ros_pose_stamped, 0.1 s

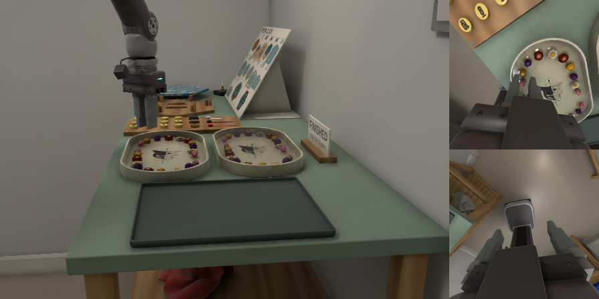R 333 -106 234, 0 0 -100, 0 -100 0, 94. L 66 662 60, 0 1 -100, 99 -11 0, 21. Base. Camera 708 -193 304, -43 86 -28, 89 45 -1
right_pose: {position: {x: 0.3327, y: -0.1056, z: 0.2343}, orientation: {x: 1.000, y: 0.000, z: -0.001, w: 0.001}}
right_gripper: {position: 0.0940}
left_pose: {position: {x: 0.0664, y: 0.6622, z: 0.0603}, orientation: {x: -0.745, y: -0.667, z: -0.005, w: 0.003}}
left_gripper: {position: 0.0209}
base: {forward: 0.0000, left: 0.0000, turn_left: 0.000}

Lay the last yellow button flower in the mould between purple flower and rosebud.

right_pose: {position: {x: 0.3326, y: -0.1057, z: 0.2344}, orientation: {x: 1.000, y: 0.000, z: -0.001, w: 0.000}}
left_pose: {position: {x: 0.0791, y: 0.6533, z: 0.1049}, orientation: {x: -0.746, y: -0.666, z: -0.004, w: 0.002}}
left_gripper: {position: 0.0602}
